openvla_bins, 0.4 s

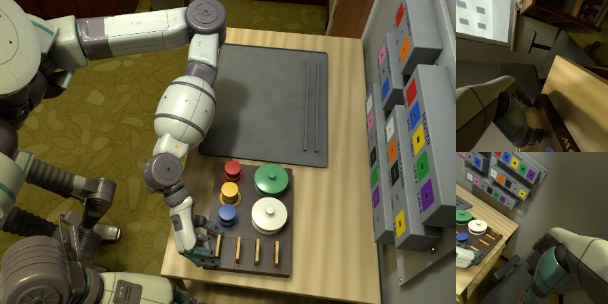R -131 277 702, 1 54 84, 99 10 -7, 119, tips 21 -14 152, 30 130 154, 6 130 155. L -32 251 1034, 71 45 54, 12 -84 54, 35, tips 22 -19 153, 21 -94 154, 9 -55 79. Base. Camera 1060, -1 -54 -84

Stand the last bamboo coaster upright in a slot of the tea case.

128 128 128 128 128 128 255 128 128 128 128 128 128 128 128 128 128 128 128 128 128 128 83 127 138 129 127 118 129 128 128 128 128 128 128
